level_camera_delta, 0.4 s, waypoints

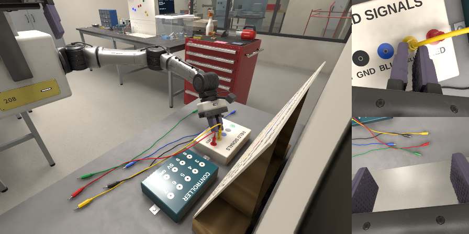R -272 52 356, 31 91 -28, -67 0 -74, 94. L 149 400 529, 23 82 -53, -92 0 -40, 10. Camera 481, 0 55 83, 100 0 0

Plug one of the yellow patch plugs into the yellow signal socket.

L500506499507500503490
